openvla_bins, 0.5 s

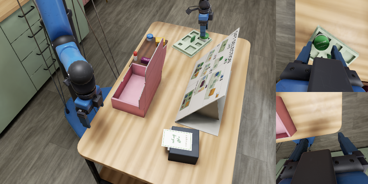R -170 83 862, 2 64 77, -37 72 -58, 94. L 389 -361 1332, 19 67 72, -37 73 -58, 61. Base. Camera 880, -2 -63 -77

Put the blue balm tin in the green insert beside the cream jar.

128 128 128 128 128 128 255 48 115 115 132 120 134 165 128 128 128
